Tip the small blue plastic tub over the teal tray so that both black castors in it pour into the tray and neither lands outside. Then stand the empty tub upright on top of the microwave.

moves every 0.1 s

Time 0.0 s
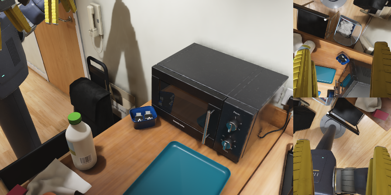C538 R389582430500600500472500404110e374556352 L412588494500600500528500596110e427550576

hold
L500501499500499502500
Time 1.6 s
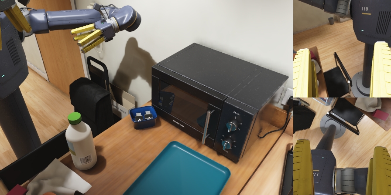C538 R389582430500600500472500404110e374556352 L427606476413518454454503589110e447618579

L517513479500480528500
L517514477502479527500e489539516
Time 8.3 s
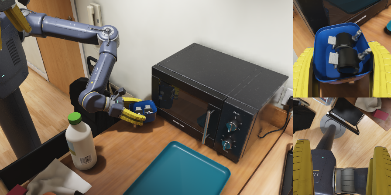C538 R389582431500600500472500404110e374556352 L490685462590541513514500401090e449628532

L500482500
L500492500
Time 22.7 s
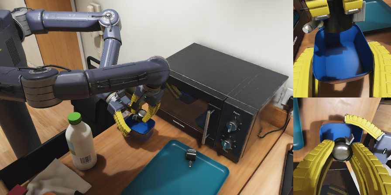C538 R491662431478596516423472557032e423600391 L487683435566540437431500428090e451613544

hold
hold
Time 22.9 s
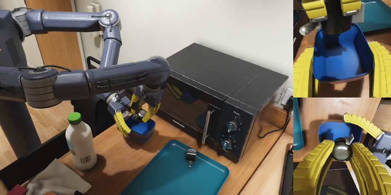C538 R491662431478596517423472557032e423600391 L487683434566540437431500428090e451613544

hold
R498505501
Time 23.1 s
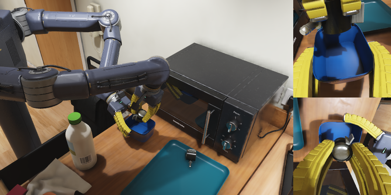C538 R491662431478596517423472557032e423600391 L487683434566540437431500428090e451613544

R497510502
R495516503
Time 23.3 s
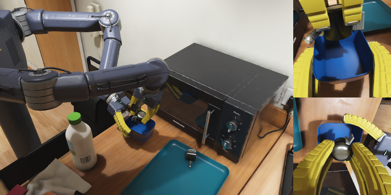C538 R490665432478596516423472557032e423601391 L487683434566540437431500428090e451613544

R494521503
R494522503
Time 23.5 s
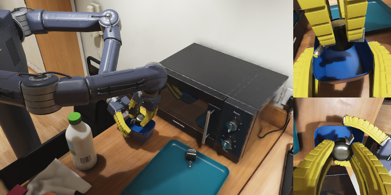C538 R488670433478596516423472557032e423604389 L487683434566540437431500428090e451613544

R496519502
R497516502
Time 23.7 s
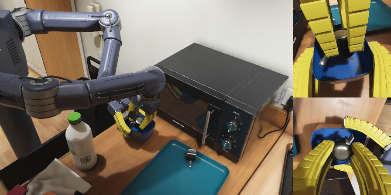C538 R488674433478596516423472557032e423607388 L487683434566540437431500428090e451613544

R498514501
R498513501
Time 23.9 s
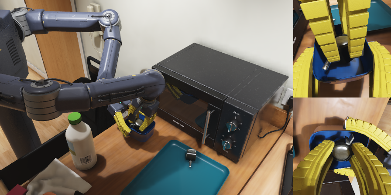C538 R487677433478596516423472557032e423608388 L487683434566540437431500428090e451613544

R499512500
R500509500
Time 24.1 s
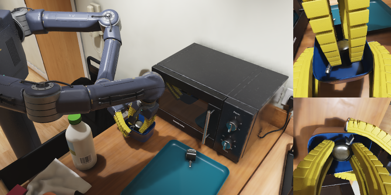C538 R487679433478596516423472557032e423610388 L487683434566540437431500428090e451613544

R500506500
hold
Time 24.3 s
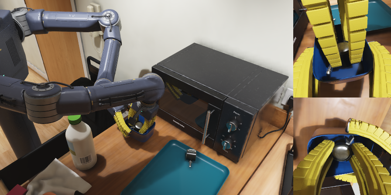C538 R487680433478596516423472557032e423611388 L487683434566540437431500428090e451613544

R500501500
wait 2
R499500500500500500513
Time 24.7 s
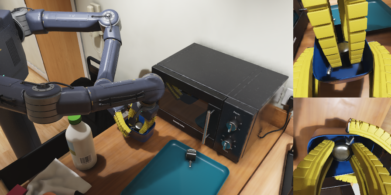C538 R487680433478596516423472557032e423611388 L487683434566540437431500428090e451613544

hold
R500500500
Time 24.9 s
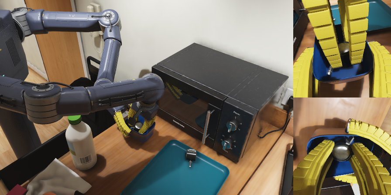C538 R487680433478596516423472557032e423611388 L487683434566540437431500428090e451613544

hold
hold
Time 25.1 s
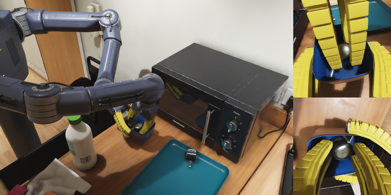C538 R487680434478596516423472557045e423611388 L487683434566540437431500428090e451613544

hold
hold
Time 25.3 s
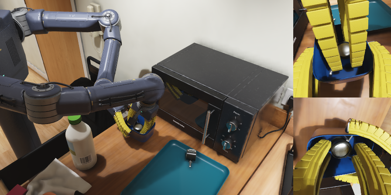C538 R487680433478596516423472557045e423611388 L487683434566540437431500428090e451613544

hold
R501496500
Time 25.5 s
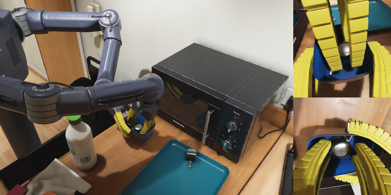C538 R487680433478596516423472557045e423611388 L487683434566540437431500428090e451613544

R501491499
R502484498
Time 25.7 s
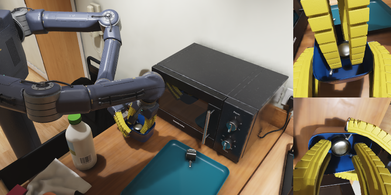C538 R487678433478596517423472557045e423610388 L487683434566540437431500428090e451613544

R503478497
R504470496
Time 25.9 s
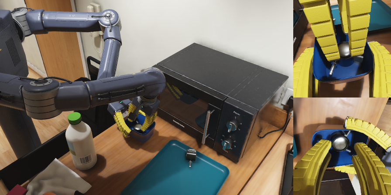C538 R488672433478596517423472557045e423607388 L487683434566540437431500428090e451613544

R504465494
R503458490
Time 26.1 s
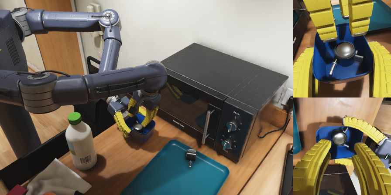C538 R489664431478596517423473557045e422602388 L487683434566540437431500428090e451613544

R499454485499501500500
R491454476498502499500
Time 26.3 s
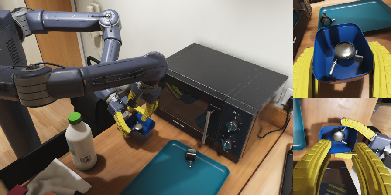C538 R488654427479596516423474558045e421596388 L487683434566540437431500428090e451613544

R482457468498503497500 L500499499
R474463462497505496500 L501499493500500501500
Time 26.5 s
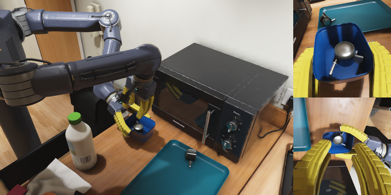C538 R484645419482597515424477561045e416589380 L487683434566540437431500428090e451613544

R470467460496506496500 L504498487500501501500
R469470459495507496500e464482457 L507496476500501502500
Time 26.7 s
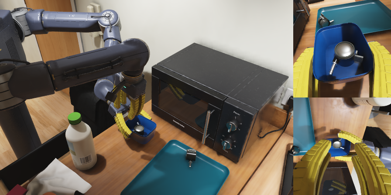C538 R477638411486598512427482565045e409584370 L488682430565541436430499428090e451612542

R468471459494507496500 L509495467500502504500
R467471458494507495500 L511495461499501505500
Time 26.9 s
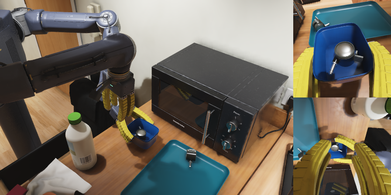C538 R470631401491599508430488570045e400580361 L491681422563543435429497429090e451611536

R467471459495507495500 L512496460497500507500
R468472459495507496500 L511498459495499509500
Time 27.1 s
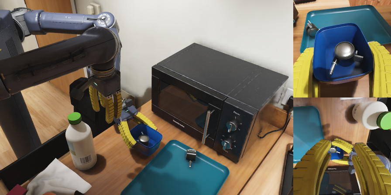C538 R463625392496600505433493574045e391577353 L494681413560545434430491429090e450610528

R468472458495506497500 L512499458495498510500
R469473461497504497500 L511500459494496511500
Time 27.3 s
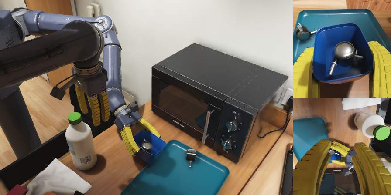C538 R456619383499600502436498577045e382574347 L496680404558547433432482429090e448611520

R471475464498503498500 L511501460492495513500
R478481472 L511503462491494514500
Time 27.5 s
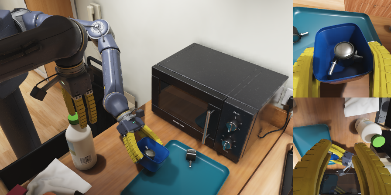C538 R450614376501600501438500578045e373571342 L499681395556548432438471428090e445613511

R487487483 L510503466492494513500
R494494492499500501500 L507503475494495510500
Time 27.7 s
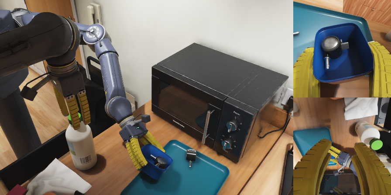C538 R447612373500600501438500578045e369570341 L501682388554550432444461427090e442615503

L504502485496496507500
L502501495
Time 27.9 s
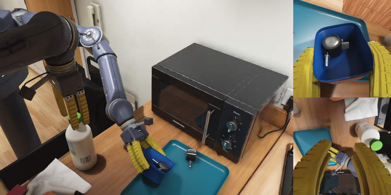C538 R447611373500600500438500578045e369570341 L501682386554550432447457427090e440615498

L501500499
R500500500
hold
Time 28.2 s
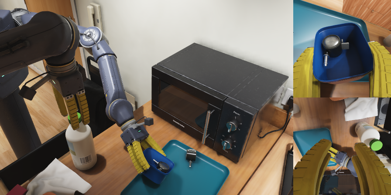C538 R447611373500600500438500578045e369570341 L502682386554550432447457427090e440615498

L500500500499500500500
L500499499498498502500
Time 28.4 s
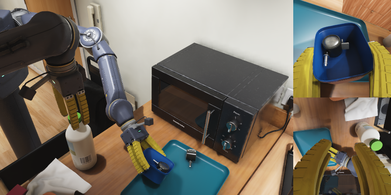C538 R447611373500600500438500578045e369570341 L502682386554550432448456427090e440616498

L501499498496496505500
L501498497493494509500
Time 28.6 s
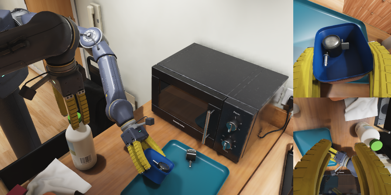C538 R447611373500600500438500578045e369570341 L502682385554550432453451427090e440616498

L502497496490491512500
L504497495489490514500
